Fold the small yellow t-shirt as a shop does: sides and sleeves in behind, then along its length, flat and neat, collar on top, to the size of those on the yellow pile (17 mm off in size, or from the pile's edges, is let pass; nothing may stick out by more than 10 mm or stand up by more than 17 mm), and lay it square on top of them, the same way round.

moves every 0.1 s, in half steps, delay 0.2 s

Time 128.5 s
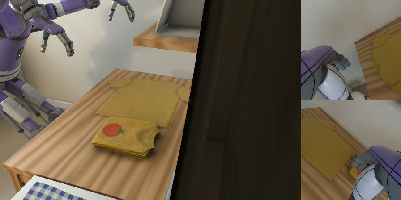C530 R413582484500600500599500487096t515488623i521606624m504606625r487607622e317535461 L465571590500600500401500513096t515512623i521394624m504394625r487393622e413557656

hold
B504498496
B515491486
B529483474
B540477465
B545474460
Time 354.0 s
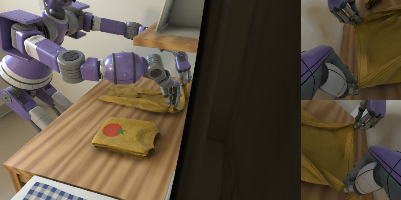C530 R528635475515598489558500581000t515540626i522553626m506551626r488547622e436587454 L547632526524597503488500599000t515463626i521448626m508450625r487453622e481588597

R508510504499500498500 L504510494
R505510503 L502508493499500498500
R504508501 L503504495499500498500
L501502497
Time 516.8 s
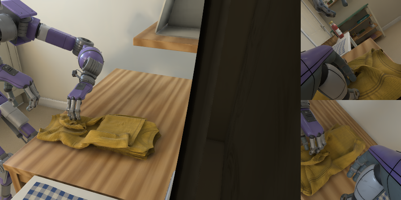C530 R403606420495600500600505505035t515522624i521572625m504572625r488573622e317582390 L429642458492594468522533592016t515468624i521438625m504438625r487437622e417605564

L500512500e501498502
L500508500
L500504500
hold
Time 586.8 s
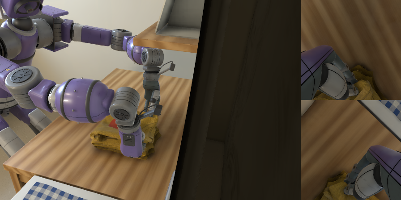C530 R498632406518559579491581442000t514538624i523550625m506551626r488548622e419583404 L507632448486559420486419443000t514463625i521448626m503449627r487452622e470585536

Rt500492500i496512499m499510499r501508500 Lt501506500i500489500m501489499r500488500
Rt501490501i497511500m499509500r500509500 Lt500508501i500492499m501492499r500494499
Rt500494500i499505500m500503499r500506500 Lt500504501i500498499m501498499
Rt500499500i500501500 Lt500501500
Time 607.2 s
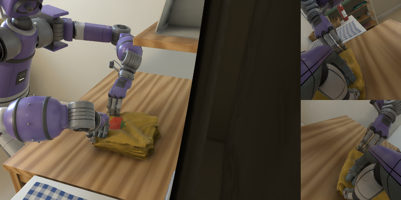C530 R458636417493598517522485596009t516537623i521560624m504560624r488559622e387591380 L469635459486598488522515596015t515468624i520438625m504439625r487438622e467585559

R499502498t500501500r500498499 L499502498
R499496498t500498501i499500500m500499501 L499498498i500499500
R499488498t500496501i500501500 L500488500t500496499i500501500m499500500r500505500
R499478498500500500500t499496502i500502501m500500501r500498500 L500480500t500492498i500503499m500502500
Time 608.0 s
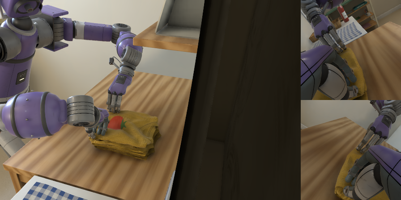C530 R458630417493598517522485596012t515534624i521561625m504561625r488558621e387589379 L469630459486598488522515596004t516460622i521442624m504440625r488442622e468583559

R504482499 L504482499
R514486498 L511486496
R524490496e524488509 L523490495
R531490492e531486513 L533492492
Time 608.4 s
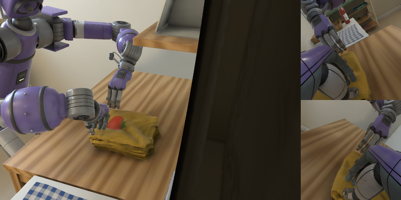C530 R460626417493598517522485596015t515532624i521561625m504562626r488562621e389588380 L470626459486598488522515596013t515467624i521438625m504439625r488438622e468580559

R537492490 L537492490
R537494490 L537492492
R531494492 L532496494
R523496495 L523496495
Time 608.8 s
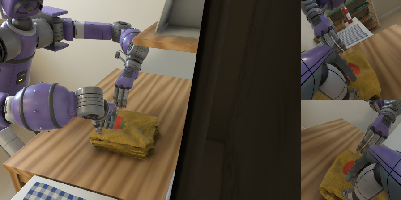C530 R467624415492598517522485596015t515532624i521561625m504562626r488562621e396586383 L477624457485598488522515596014t515468624i521438625m504439625r488437622e469581555

R512498498 L511498496
hold
R500500500
hold
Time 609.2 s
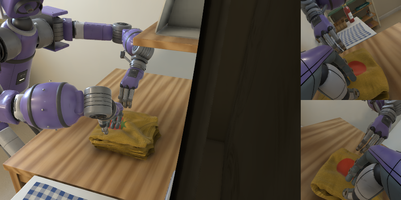C530 R470623414493598517522485596015t515532624i521561625m504562626r488562621e400585385 L480623456485598488522515596014t515468624i521438625m504439625r488437622e469581553

hold
R499498498500502500500 L501498502500498500500
R499494496497504499500 L501494504501494497500
R498488492496508499500 L502488508503490497500
R494484489496514499500 L504484511505488496500
R494482487495516497500 L504482513505486496500
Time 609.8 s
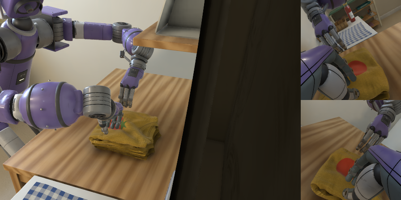C530 R470622414493599516525486596015t515532624i521561625m504562626r488562621e398584384 L481622457487598488519514597014t515468624i521438625m504439625r488437622e469579555

R496480487493516498500 L502482512503482497500
R496482489494518500500 L501482510503480497500e495470518
R493486492496520499500 L499486511505480496500
R489488491496524499500 L495486512505478496500
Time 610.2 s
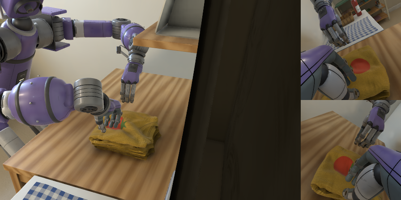C530 R469618411496599512536490593015t515532624i521561625m504562626r488562621e393582381 L481619459491599490508510599014t515468624i521438625m504439625r488437622e468574559

R484488490494528500500 L490486514506474498500
R480486492494530500500 L486484515506470498500
R477486495494532502500 L484486516506468498500
R477486493494534502500e452480482 L482486516506466500500
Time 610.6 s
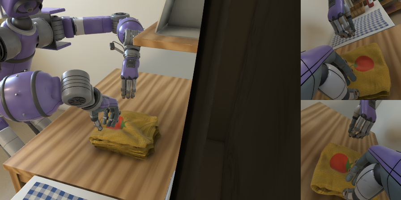C530 R467616409498600508553494585015t515532624i521561625m504562626r488562621e384580377 L480615462494600493490506599014t515468624i521438625m504439625r488437622e467568563

R475486493494534502500 L478486516506464500500
R473484494496536501500 L476486516506462500500
R472486497496538501500 L476486518506462500500e494472502
R472486497495538504500 L474486519506462500500e495470497
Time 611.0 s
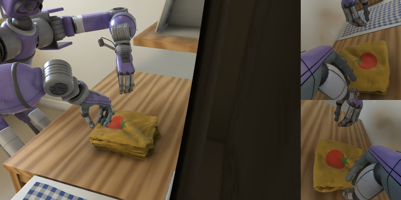C530 R461613407499600504573498568015t515532624i521561625m504562626r488562621e374577373 L476612466497600496464502593014t515468624i521438625m504439625r488437622e465564566

R470486497496538506500 L472486517507462502500
R472488497497538503500 L474488517505462503500
R472490497497536503500 L473490515505464503500
R472490497497534505500 L475490514505466503500
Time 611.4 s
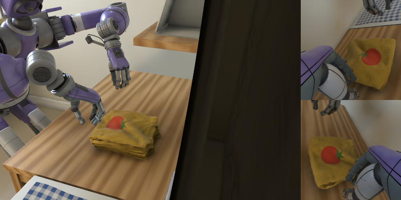C530 R455610406497600501589502545015t515532624i521561625m504562626r488562621e365574371 L470609470497600500439498579014t515468624i521438625m504439625r488437622e464558565

R474490498497532505500 L475490514505468503500
R477490499497528503500 L479490513505470503500
R479492498497526503500 L481492512505474503500e498474482
R482494497499522503500 L482494510503478501500
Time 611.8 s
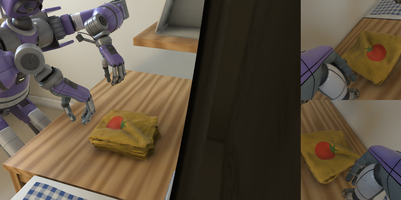C530 R449607405495600500598505521015t515532624i521561625m504562626r488562621e360572371 L465607473495600502421495561014t515468624i521438625m504439625r488437622e465554561

R485494499499518503500 L486496509503482501500
R489496499499514503500 L489498506503488501500
R494498500501508502500 L492498502503492501500
R496500501501504502500 L496498501
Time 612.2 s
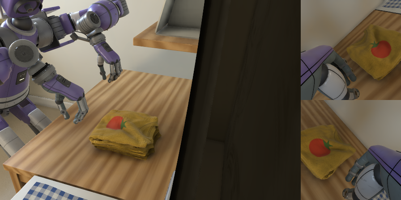C530 R445606405493600499600507505015t515532624i521561625m504562626r488562621e358572371 L461606475493600503413493548014t515468624i521438625m504439625r488437622e464551559

hold
hold
R502500499t500498500i500502500m500501499r500501500 L502502499500498500500t500502500i500499500m500498500r500499500
R502500499501502502500t500492500i500507500m500507499r500507500 L502502499501496502500t500507500i500493500m500492500r500493500
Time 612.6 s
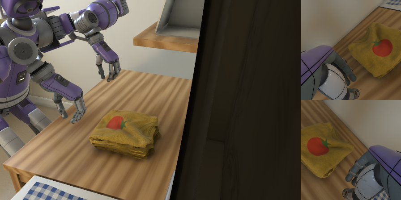C530 R444606405492600500600508502015t515532624i521561625m504562626r488562621e358571371 L461606476493600504411492546014t515468624i521438625m504439625r488437622e464550558

R504502499501506502500t500491500i500509500m500508500r500509500 L504502501501494502500t500508500i500492500m500491500r500492500
R506504498501508502500r500507500 L506502500501492502500t500507500
R508504498499510504500 L508504499501488504500
R510504497500514506500i500501500 L510506499502486506500
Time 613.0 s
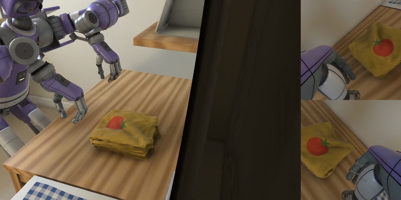C530 R445606405491600500600509499029t515525624i521569625m504568625r488569621e360571371 L461606476492600504410491543028t515474624i521432625m504431625r488431622e465550557

R513506496502516506500 L513506500502484506500
R513506496502518506500e524494503 L515506500502482506500
R515508495501520508500e528490503 L516506499502478508500
R515508493501522508500 L516508499501476508500
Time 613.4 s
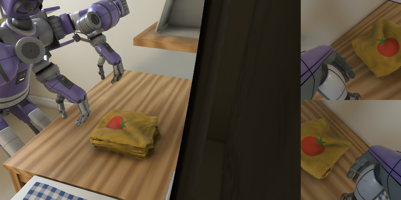C530 R447607404487599502598513489032t515523624i521571625m504570625r488571621e364571371 L464607476487599504406487532032t515477624i521430625m504429625r488429622e465551555

R517508493502522508500 L518508498501476508500
R518510492503524510500 L519510500501474510500
R519510494503526510500 L521510500501474510500e503500489
R521510493505528509500 L523510499501472510500e503500489
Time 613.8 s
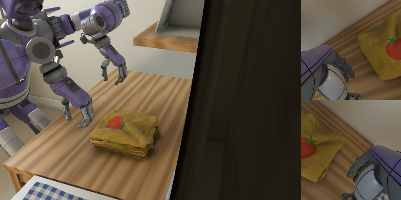C530 R450609403481598506594520473032t515523624i521571625m504570625r488571621e371570372 L467609475480598502403480515032t515477624i521430625m504429625r488429622e466552553

R520510491505528509500 L523510499499470511500e503504491
R520512491506528511500 L523512499497470511500
R523512493507528510500 L525510498497470511500
R522514491507530510500 L525512498497468511500
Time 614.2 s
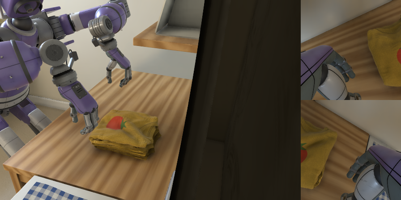C530 R455611402476596514585528455032t515523624i521571625m504570625r488571621e378569374 L472611475472596496404472494032t515477624i521430625m504429625r488429622e467553551

R522512489507530508500 L525512498497470511500
R522512491509530508500 L523514499495470512500
R524512490509530508500 L525514500495468510500
R524512490509530508500 L527512500495468510500
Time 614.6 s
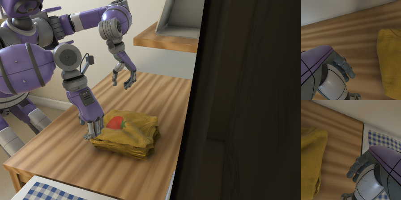C530 R459614400474593526570537439032t515523624i521571625m504570625r488571621e385570377 L477613474465593487411463473032t515477624i521430625m504429625r488429622e468556550

R522514491511530507500 L525512498493470511500
R522514489510530505500 L524514496493472511500
R522512489510528505500 L525514498492472509500e501506502
R522512491510526505500 L523512499492472509500
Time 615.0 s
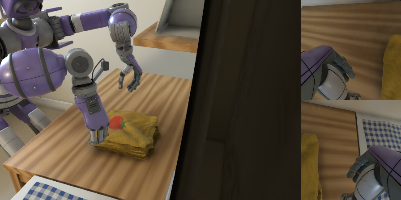C530 R464617398476589539552546428032t515523624i521571625m504570625r488571621e390572379 L482616474462589474423454455032t515477624i521430625m504429625r488429622e469560549

R522514491510526505500 L525512498492474509500
R522514489509524503500 L522514495492476507500
R522514491509524503500e514500510 L522514495492476507500
R520512491511522501500 L522512497492478507500
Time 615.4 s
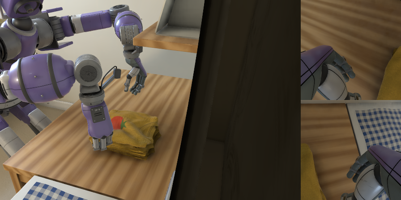C530 R470619397481584550535553423032t515523624i521571625m504570625r488571621e395573382 L487619473463584461437447444032t515477624i521430625m504429625r488429622e469562550

R523512493511522501500 L523512495491480505500
R523514493511522503500 L523514493489480506500
R528518495511522501500 L526518490489478506500
R530520497513524500500 L530518488487478506500
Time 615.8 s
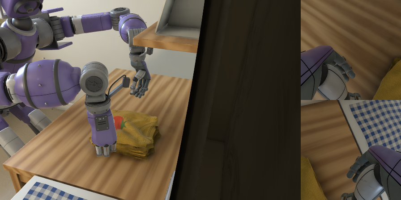C530 R475622395489580560521560423032t515523624i521571625m504570625r488571621e399574384 L492622471466580450449440438032t515477624i521430625m504429625r488429622e469565550

R533520498515524500500 L529520486487478506500
R535520497515524500500 L531520486487478504500
R534520500512524498500 L529520485487478504500
R534520502512524498500 L529520485487478504500
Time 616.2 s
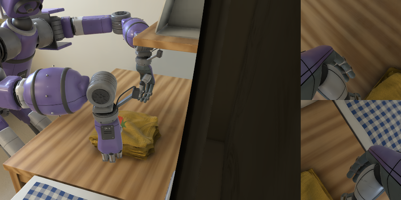C530 R482626395500573569507568427032t515523624i521571625m504570625r488571621e405577389 L499626468472573438463432437032t515477624i521430625m504429625r488429622e470569549

R532518502511522496500 L527518485489480504500
R530518503511520496500 L525518486488482502500
R526514502510516497500 L521514487490486501500
R520512502508512498500 L517512493492488502500e501504496
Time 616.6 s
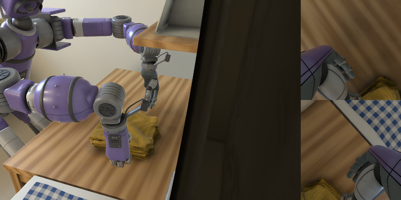C530 R490630396514566574496575434032t515523624i521571625m504570625r488571621e410580394 L505629464481566427475425439032t515477624i521430625m504429625r488429622e470574548

R515510501504510499500 L513508494494492502500
R511506501502506499500 L509506495496494499500
hold
hold
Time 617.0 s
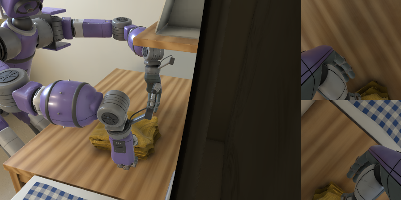C530 R494632396521562576492578438032t515523624i521571625m504570625r488571621e413581397 L509632462486562423481421441032t515477624i521430625m504429625r488429622e470575547

hold
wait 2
R501500502 L499500496
R502500506 L499500492
R504500511 L498500486
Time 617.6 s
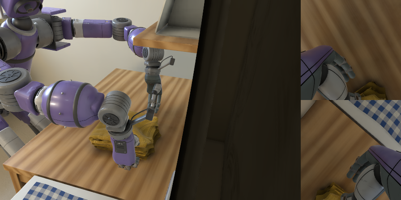C530 R495632396521562576492578438032t515523624i521571625m504570625r488571621e413581397 L509632462487561422481421441032t515477624i521430625m504429625r488429622e470575547

R505500517 L496500482
R507500523 L497500478
R508500525 L496500476
R507500523 L496500474
